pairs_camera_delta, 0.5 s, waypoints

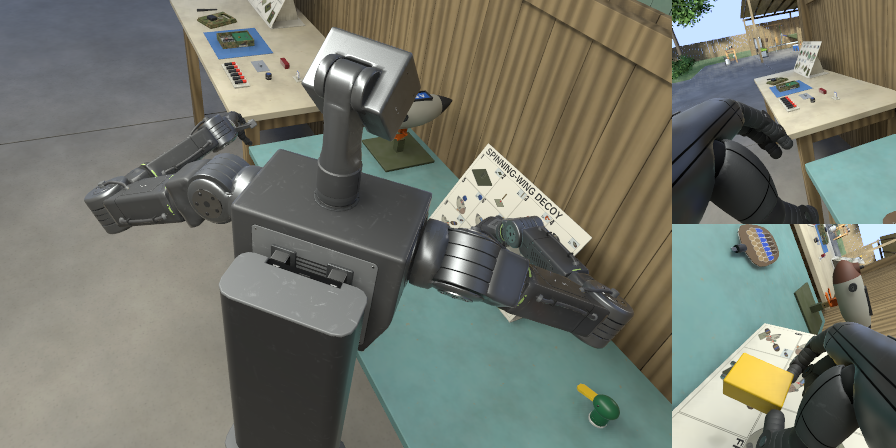R 402 51 1386, 21 51 83, -53 -66 54, 16, tips 14 19 91, 14 57 92, 5 38 53, -8 35 47, -18 35 43. L -246 -247 1433, 34 29 89, 38 82 -42, 50, tips 12 -7 104, 20 -70 105, 6 -70 105, -8 -34 55, -18 -33 50. Base. Camera 1888, 8 -74 -67

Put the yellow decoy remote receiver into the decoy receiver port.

R: position x=-1 y=-1 z=+1 rotation rx=-0.2 ry=+0.1 rz=-0.1 grip=-15 thumb thumb_x=+0 thumb_y=+5 thumb_z=-2 index index_x=+2 index_y=-8 index_z=-4 middle middle_x=+0 middle_y=+0 middle_z=+0 ring ring_x=+0 ring_y=-1 ring_z=+1 little little_x=+0 little_y=+0 little_z=+0 | L: position x=-2 y=+0 z=+2 rotation rx=-0.1 ry=+0.0 rz=+0.0 grip=-1 thumb thumb_x=+0 thumb_y=+0 thumb_z=+0 index index_x=+0 index_y=+0 index_z=+0 ring ring_x=+0 ring_y=+0 ring_z=+0 little little_x=+0 little_y=+0 little_z=+0 | base forward=+41 left=+67 turn_left=-2.8
